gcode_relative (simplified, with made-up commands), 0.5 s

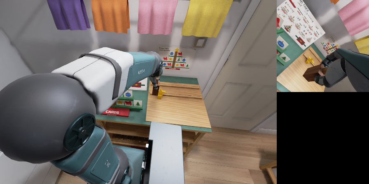R -56 -403 1185, -22 0 -98, 1 -100 0, 27, tips 15 25 124, 21 66 126, 5 66 126. Base. Head -80 47. Camera -51 94 1650, 12 -67 -73, -98 -17 0

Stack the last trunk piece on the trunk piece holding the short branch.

G91 G1 X2.8 Y0.1 Z0.2 A0.0 B0.3 C-0.1 S12.0
M100 (base) 101.5 0.5 0.6
